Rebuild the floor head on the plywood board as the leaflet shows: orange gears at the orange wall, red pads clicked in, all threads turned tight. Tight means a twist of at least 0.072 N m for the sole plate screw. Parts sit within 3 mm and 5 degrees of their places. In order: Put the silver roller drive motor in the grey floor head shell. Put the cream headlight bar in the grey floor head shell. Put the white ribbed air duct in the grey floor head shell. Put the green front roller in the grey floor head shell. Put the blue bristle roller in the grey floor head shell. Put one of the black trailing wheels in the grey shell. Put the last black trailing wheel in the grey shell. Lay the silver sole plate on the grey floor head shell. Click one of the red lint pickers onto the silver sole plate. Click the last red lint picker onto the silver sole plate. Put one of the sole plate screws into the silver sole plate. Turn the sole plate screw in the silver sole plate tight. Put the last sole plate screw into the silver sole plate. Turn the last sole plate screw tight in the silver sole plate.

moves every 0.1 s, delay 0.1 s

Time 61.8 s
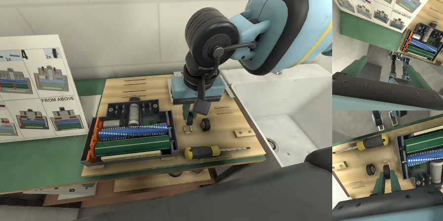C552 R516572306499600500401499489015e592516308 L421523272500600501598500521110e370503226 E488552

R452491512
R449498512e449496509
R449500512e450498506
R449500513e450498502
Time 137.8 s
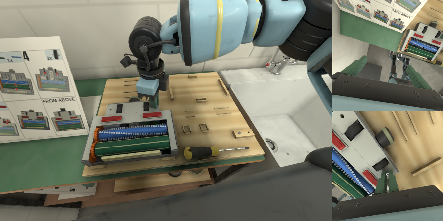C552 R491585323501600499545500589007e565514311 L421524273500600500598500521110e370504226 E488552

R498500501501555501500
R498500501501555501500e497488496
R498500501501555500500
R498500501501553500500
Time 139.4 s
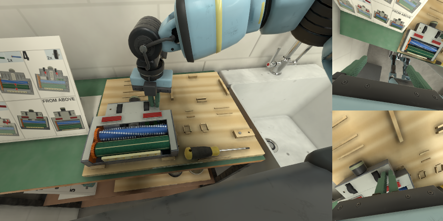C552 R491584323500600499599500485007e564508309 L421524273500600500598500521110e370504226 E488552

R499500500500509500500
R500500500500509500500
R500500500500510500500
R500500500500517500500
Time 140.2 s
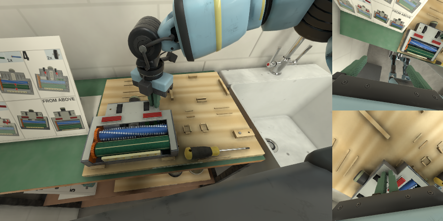C552 R491584323500600499587500450007e563506308 L421524273500600500598500521110e370504226 E488552

hold
R500500500500500500510
R500500500500500500508
hold
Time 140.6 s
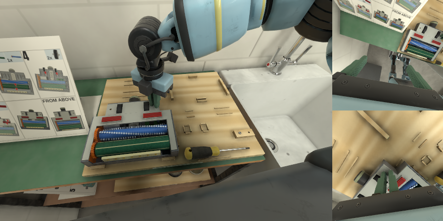C552 R491584323500600499587500450015e563506308 L421524273500600500598500521110e370504226 E488552

hold
R500499500
R500489500
R504480499500499500500
R521482493500495500500
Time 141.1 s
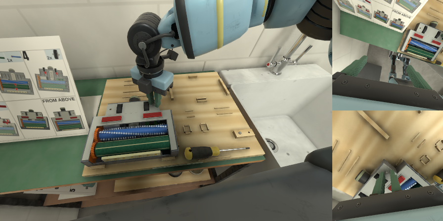C552 R492580323500600499587500451015e565504307 L421524273500600500598500521110e370504226 E488552

R539490487500490500504
R550496485500487500500e549492491
R553499483500486500500
R553500483500485500500
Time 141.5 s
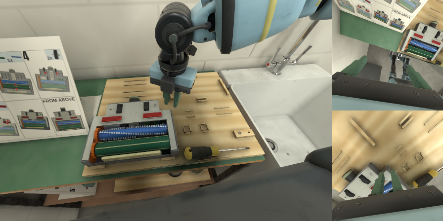C552 R511578317500600500594500466019e584501304 L421524273500600500598500521110e370504226 E488552

R553501483500485499500e556515487
R553501483500486499500e557518483
R553501483499486500500e555519478
R553500483499486500500e555525474
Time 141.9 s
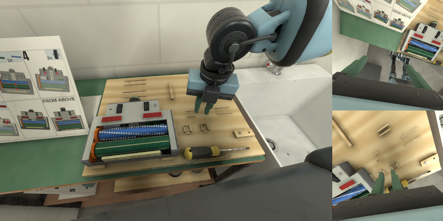C552 R534578310499600500599501488019e609508296 L421524273500600500598500521110e370504226 E488552

R553501483500486499500e552528470
R552505483500486499500e547526465
R547508485500487499500e543529464
R535516489500491499500e530529473
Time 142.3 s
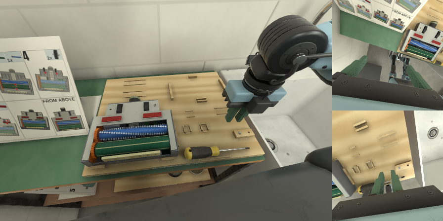C552 R555579303499600500600501508019e630520282 L421524273500600500598500521110e370504226 E488552

R521522494500495499500
R509520497
R503513499
R501508500
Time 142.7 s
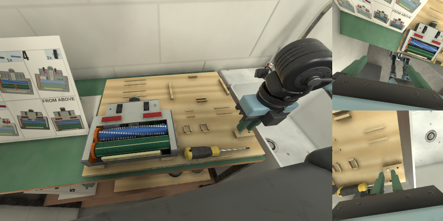C552 R561587301500600500599500513019e635526277 L421524273500600500598500521110e370504226 E488552

R500505500
hold
hold
hold
R500507500500500501500
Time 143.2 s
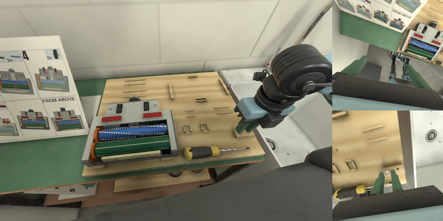C552 R561588301500600500599500513019e635527278 L421524273500600500598500521110e370504226 E488552

R500512499
R500512499499500501500
R499508500
R500505500
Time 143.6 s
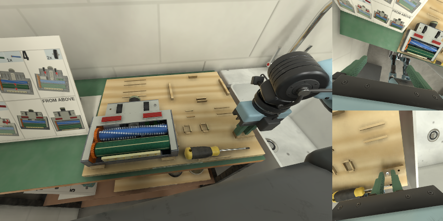C552 R561592300499600499599502513019e635528278 L421524273500600500598500521110e370504226 E488552

R500503500
R500503500
hold
R500503500500500500481
hold
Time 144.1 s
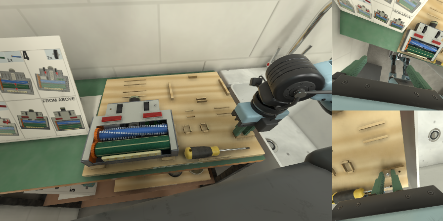C552 R561593301499600499599501513019e635528278 L421524273500600500598500521110e370504226 E488552

hold
hold
R500498499
R500488499
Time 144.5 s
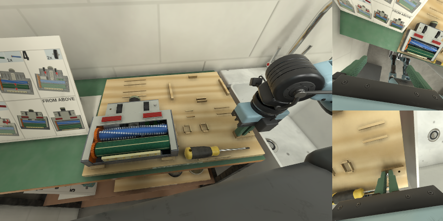C552 R561593300499600499599501513008e635528278 L421524273500600500598500521110e370504226 E488552

R497473500
R494460501
R482461503500497500500e486476513
R465473506500493500500
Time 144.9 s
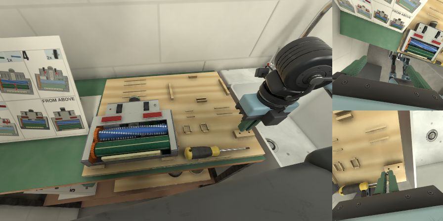C552 R559580301498600500599502513008e632522280 L421524273500600500598500521110e370504226 E488552

R453486509500492500500
R448495510499491500500
R447499509500491501500e451484535
R447500509500491501500e449486531
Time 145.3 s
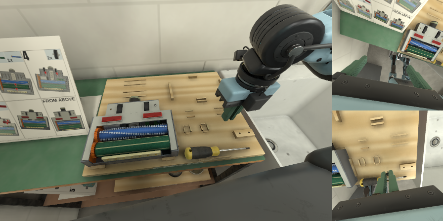C552 R539575304499600499597501525008e613513296 L421524273500600500598500521110e370504226 E488552

R448500509500491501500e450489526
R447500509500490501500
R447500509501491501500
R447500509501491501500
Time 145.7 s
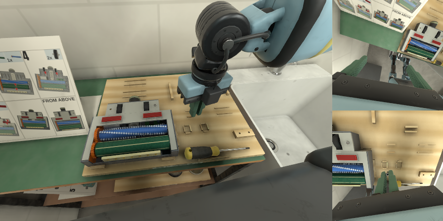C552 R516575308499600499592501539008e591510306 L421524273500600500598500521110e370504226 E488552

R448500509501491501500
R448500509500491500500
R448499510500491500500e448500505
R448500510500491501500
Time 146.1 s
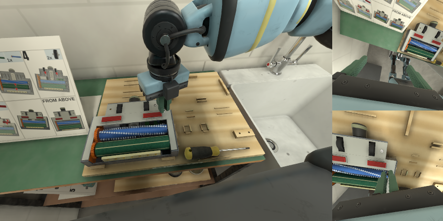C552 R493575311499600499586501551008e568511310 L421524273500600500598500521110e370504226 E488552

R448499510501491501500
R448500509501491501500
R449500509501491501500
R450500509500491500500
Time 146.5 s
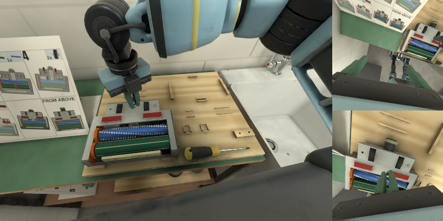C552 R471575315499600499578502562008e546514308 L421524273500600500598500521110e370504226 E488552

R458503508500492500500
R469508506501494501500
R482511505501497501500
R493510504
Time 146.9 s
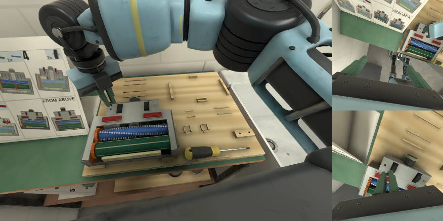C552 R455577317499600499572502570008e531519304 L421524273500600500598500521110e370504226 E488552

R498508502
R500506501
hold
R501501500
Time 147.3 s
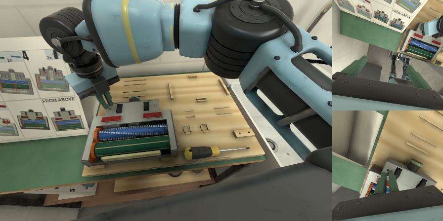C552 R453580318498600499571502570008e530520304 L421524273500600500598500521110e370504226 E488552

hold
hold
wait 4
R500502501500499500500
R500503501
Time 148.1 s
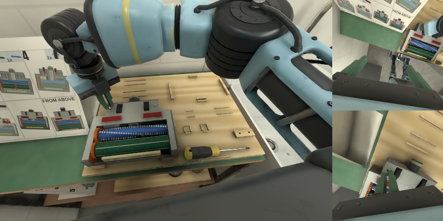C552 R453580318498600499571502570008e530520305 L421524273500600500598500521110e370504226 E488552

R500505501
R500505501500499500500
R500505500
R500504500
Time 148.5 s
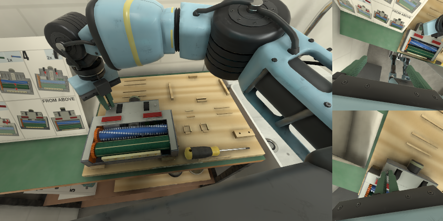C552 R453582319498600499570502571008e530521305 L421524273500600500598500521110e370504226 E488552

R500504500
R500504500
R500504500
hold
